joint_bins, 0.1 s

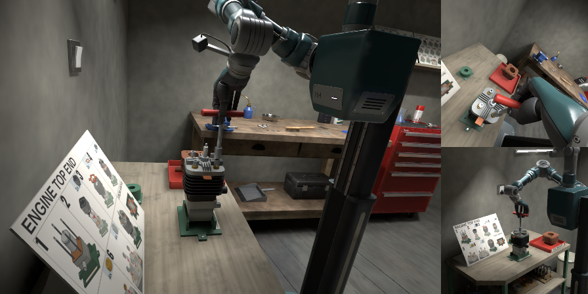R joints 114 5 -111 105 -70 104 0, 409 14 1137, 0 0 -100, 2 -100 0, 1, tips 16 37 124, 21 48 123, 3 57 125, -13 56 121, -28 68 110. Torso joints 818. Base. Camera 574 645 1265, -26 -92 -30, -97 23 12

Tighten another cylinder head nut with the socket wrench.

128 128 128 128 128 128 128 0 128 128 128 128 128 128 128 128 128 128 128 128 128 128 128 128 128 128 128
